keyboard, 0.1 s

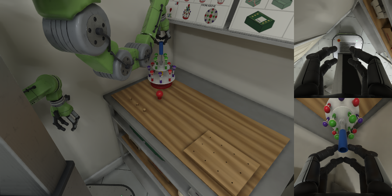R 68 322 991, 7 91 42, -99 0 17, 19, tips 18 -17 146, 18 18 146, -18 7 142, -18 -5 142. L -428 595 583, 0 100 0, 100 0 -5, 29, tips 18 23 147, 18 -22 146, -18 -22 146, -18 23 146. Base. Camera 619, -3 60 80, 100 6 0

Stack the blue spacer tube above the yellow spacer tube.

R> f14 x15
